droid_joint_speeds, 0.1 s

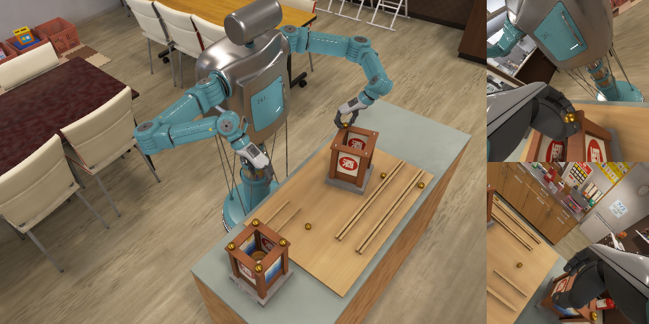R joints 111 89 -90 131 76 -75 44, 401 -361 1155, 0 0 -100, 100 0 0, 46, tips 15 16 124, 21 77 125, 4 77 125. L joints 84 36 -80 85 118 -89 -85, 430 139 1053, 0 -1 -100, 69 73 -1, 17, tips 16 -32 123, 23 -63 125, 6 -64 125. Torso joints 379. Base. Camera 986 -939 2101, -52 45 -73, 73 68 -10

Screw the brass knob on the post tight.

[0.00, -0.01, 0.00, 0.02, -0.01, -0.02, 0.03, 0.52, 0.000, 0.000, 0.000, 0.000, 0.000, 0.000, 0.000, 0.000, 0.000, 0.04, -0.19, -0.01, -0.20, -0.07, -0.37, -0.49, 0.97, 0.000, 0.000, 0.000, 0.000, 0.000, 0.000, 0.000, 0.000, 0.000, 0.001, 0.000, 0.000, 0.00]
